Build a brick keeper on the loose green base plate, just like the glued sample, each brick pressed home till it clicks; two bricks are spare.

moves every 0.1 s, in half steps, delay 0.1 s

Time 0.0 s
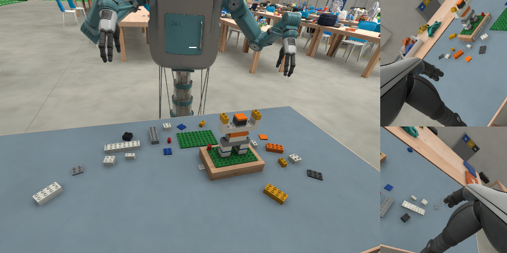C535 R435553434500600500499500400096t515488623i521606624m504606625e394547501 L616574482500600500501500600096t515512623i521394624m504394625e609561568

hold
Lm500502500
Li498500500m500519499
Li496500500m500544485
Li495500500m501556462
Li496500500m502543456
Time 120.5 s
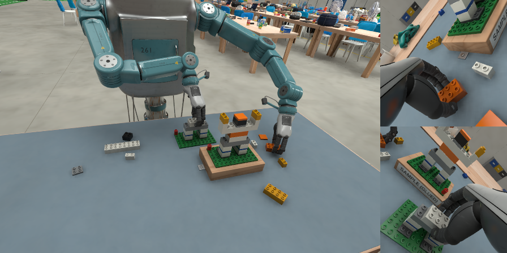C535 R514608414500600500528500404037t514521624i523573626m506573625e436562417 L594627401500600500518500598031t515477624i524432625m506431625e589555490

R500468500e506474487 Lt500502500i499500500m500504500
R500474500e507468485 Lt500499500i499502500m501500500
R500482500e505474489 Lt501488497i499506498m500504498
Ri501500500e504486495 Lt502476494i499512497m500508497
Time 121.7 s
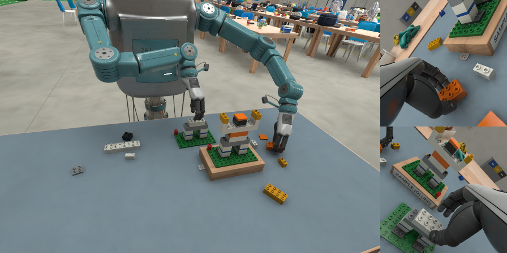C535 R510600413500600500528500404040t515519624i524574626m506574625e432556411 L594624401500600500518500598026t515475624i524434625m506434625e590553492

R417510474 L443450510500488500500
R406516471e407504478 L424448512500484500500
R401520471e399500481 L413450514500484500500
R401524471e395500490 L408456514500484500500
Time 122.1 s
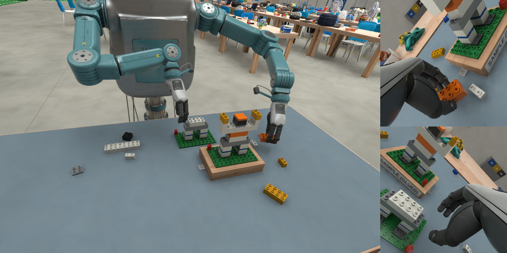C535 R492602408500600500528500404040t515519624i524574626m506574625e413558407 L581614403500600500508500600026t515475624i524434625m506434625e593548497

R402526470e395500499 L408460516499484502500
R401528471499502502500e395496506 L406462515501482503500
R403530472 L403466516502482501500
R404532470 L404466514500484500500
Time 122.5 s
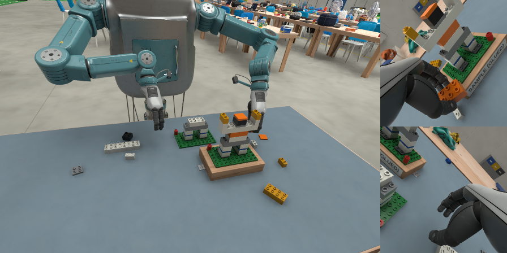C535 R471608402500600499528499404040t515519624i524574626m506574625e390557408 L561605406500600500496500600026t515475624i524434625m506434625e592548495

R404534470 L403470516499484502500
R407536474 L403472516502484501500e478522446
R420536478 L401474515502484501500e470524434
R438534481 L401476515500484500500
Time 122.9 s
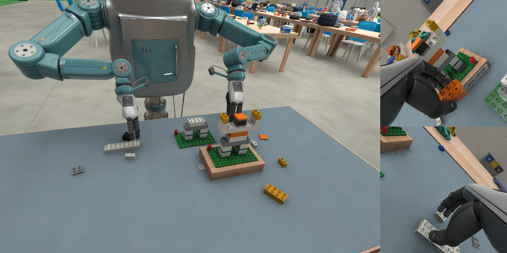C535 R451615396500600499528499404040t515519624i524574626m506574625e370555415 L540598409500600499484501599026t515475624i524434625m506434625e588553485

R460528487 L401482515500484500500
R477522492 L405488517502484501500
R490514498 L419500514502488501500
R498504499 L440512511500490500500
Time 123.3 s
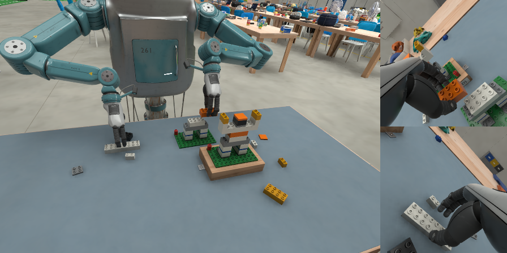C535 R443620393500600499528499404040t515519624i524574626m506574625e365555418 L520595413499600499473500596026t515475624i524434625m506434625e576561469

L469522506
L490522502
L500516500
L500508500
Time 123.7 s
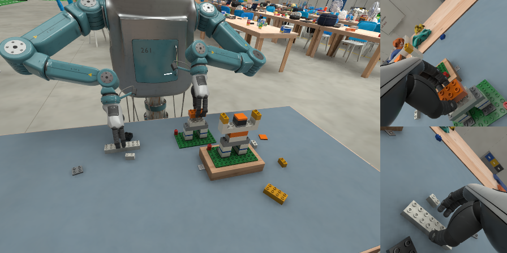C535 R443620393500600499528499404040t515519624i524574626m506574625e365555418 L514599414500600499469501595026t515475624i524434625m506434625e573565468

hold
hold
hold
L500506500
L502510501500498500500e500498500
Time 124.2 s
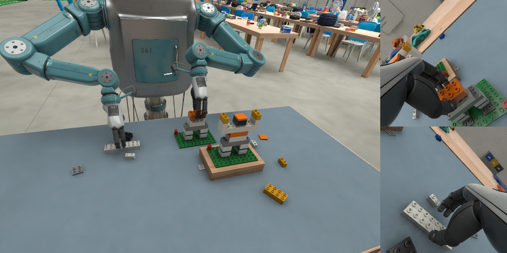C535 R443620393500600499528499404040t515519624i524574626m506574625e365555418 L514600414500600499470501595026t515475624i524434625m506434625e573565468

L502512501
L500510500
L500508500
L500506500
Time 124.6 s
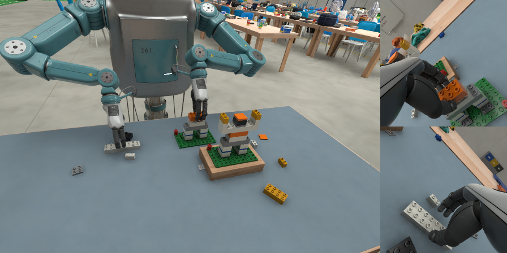C535 R443620393500600499528499404040t515519624i524574626m506574625e365555418 L514602414500600499469500595026t515475624i524434625m506434625e573565468

L500510500
L500512500
L500518500
L500524500503500499500
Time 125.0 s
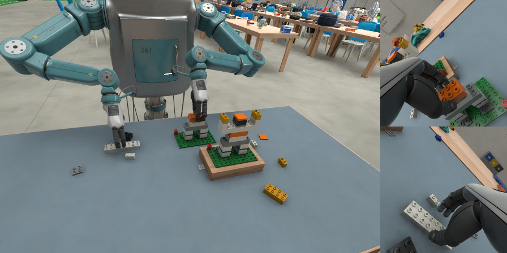C535 R443620393500600499528499404040t515519624i524574626m506574625e365555418 L514603414499600499469501595026t515475624i524435625m506434625e573565469

L501530503
L501534503
hold
hold
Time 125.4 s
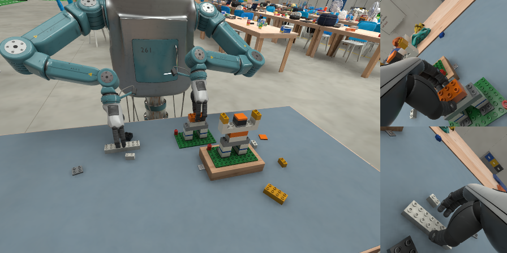C535 R443620393500600499528499404040t515519624i524574626m506574625e365555418 L514603413500600498469502595025t515476624i524436625m506435624e573566469

hold
L500512504
L501496503
L499496502
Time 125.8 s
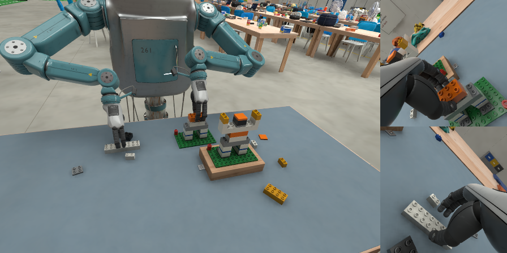C535 R443621393500600499527499404040t515519624i524574626m506574625e365555418 L514603413500600500469500595026t515476624i524436625m506435624e572566468

L498498504
L498500504
hold
L498502499
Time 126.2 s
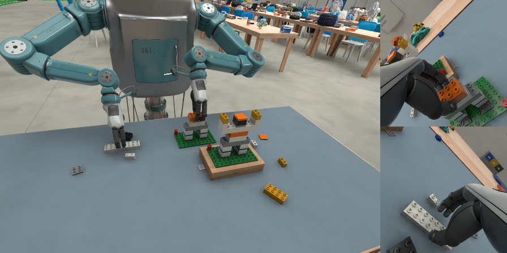C535 R443620393500600499528499404040t515519624i524574626m506574625e365555418 L514603414500600500469500595026t515476624i524435625m506435625e572566468

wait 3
L501502498
L503502499
L502502501
hold
L499504502
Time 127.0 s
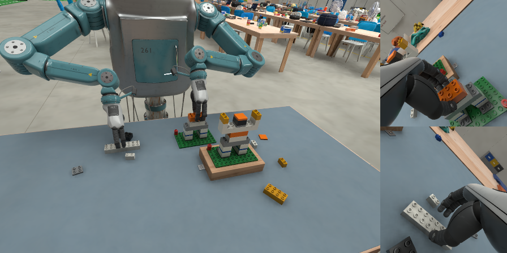C535 R443620393500600499527499404040t515519624i524574626m506574625e365555418 L514603414500600500469500595026t515476624i524436625m506435624e572566468

hold
L500508500
L500514500
L499518502
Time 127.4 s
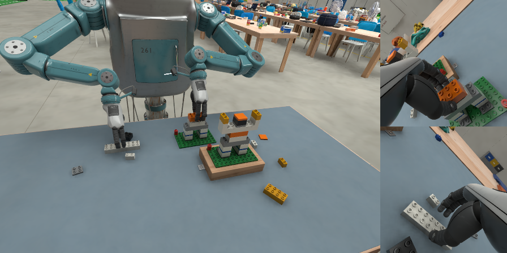C535 R443620393500600499528499404040t515519624i524574626m506574625e365555418 L514603414500600499469501595026t515476624i524436625m506435624e572566468

L499524502
L499528502
L501532503
hold
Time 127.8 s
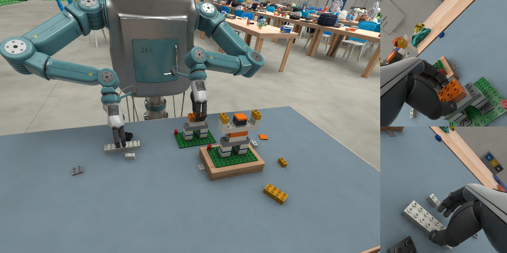C535 R443620393500600499528499404040t515519624i524574626m506574625e365555418 L514603414500600498469502595025t515476624i524436625m506436623e572566469

hold
L501512503e501496498
L499496502
L500496500
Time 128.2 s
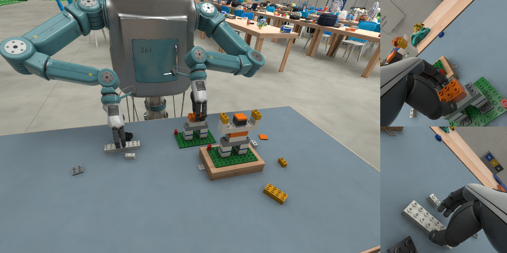C535 R443621393500600499527499404040t515519624i524574626m506574625e365555418 L514603414500600500469500595026t515476624i524436625m506435624e572565468

L498498499
hold
L499502497
hold
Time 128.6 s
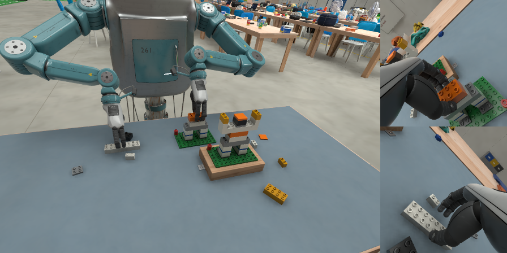C535 R443620393500600499528499404040t515519624i524574626m506574625e365555418 L514603414500600500469500595026t515476624i524436625m506435624e572565468

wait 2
L503502499
L502502501
L501502503
L497502503
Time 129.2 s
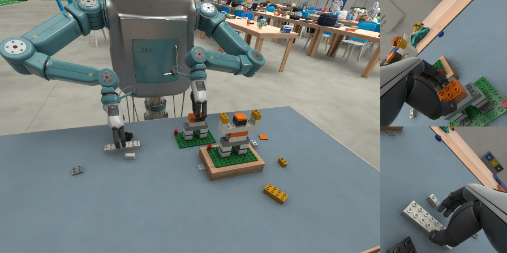C535 R443620393500600499527499404040t515519624i524574626m506574625e365555418 L514603414500600500469500595026t515476624i524436625m506435624e572565468

hold
L498502499
L501502498
L501506498
L501512498
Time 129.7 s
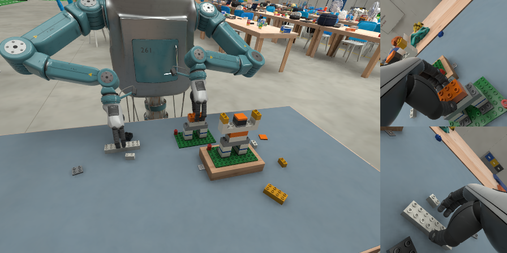C535 R443620393500600499528499404040t515519624i524574626m506574625e365555418 L514603414500600500469500595026t515476624i524436625m506435624e572566468

L500518500
L502522501
L502526501
L502528501
